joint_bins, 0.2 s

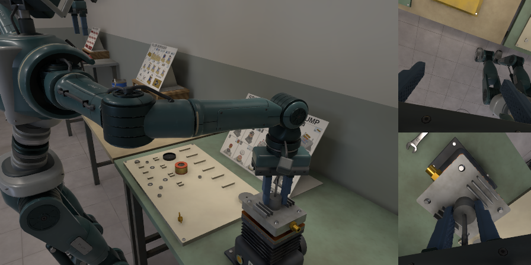R joints 89 88 -92 72 -89 87 -71, 359 -643 213, 0 1 -100, -81 58 1, 29. L joints 20 136 2 106 139 -100 12, 283 395 512, 0 0 -100, 0 -100 0, 110. Torso joints 438. Base. Camera -95 -960 605, 55 73 -40, 80 -60 0

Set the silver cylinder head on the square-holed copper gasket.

124 127 126 127 130 123 128 0 128 128 128 128 128 128 128 255 128 128 128 128
